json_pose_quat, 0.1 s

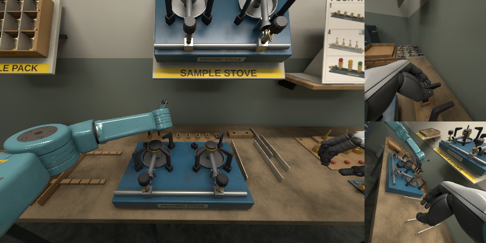R 408 -385 181, 17 19 -97, 65 72 26, 22, tips 15 28 124, 21 65 125, 4 66 126. L 722 176 90, 72 0 -70, 0 -100 0, 11, tips 15 -34 124, 22 -59 125, 4 -61 125. Base. Head 0 33. Camera 212 0 438, 84 0 -54, 0 -100 0
{"right": {"position": [0.408, -0.385, 0.181], "rotation": [0.047, 0.356, 0.926, 0.120], "gripper": 0.022, "thumb": [0.015, 0.028, 0.124], "index": [0.021, 0.065, 0.125], "middle": [0.004, 0.066, 0.126]}, "left": {"position": [0.722, 0.176, 0.090], "rotation": [0.001, 0.921, -0.002, 0.390], "gripper": 0.011, "thumb": [0.015, -0.034, 0.124], "index": [0.022, -0.059, 0.125], "middle": [0.004, -0.061, 0.125]}, "base": [0.000, 0.000, 0.000], "head": [0.000, 0.571]}

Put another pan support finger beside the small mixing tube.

{"right": {"gripper": 0.023, "middle": [0.004, 0.065, 0.125]}, "left": {"position": [0.722, 0.177, 0.085], "gripper": 0.004, "thumb": [0.015, -0.038, 0.124], "index": [0.022, -0.054, 0.125], "middle": [0.004, -0.057, 0.125]}, "head": [-0.002, 0.572]}
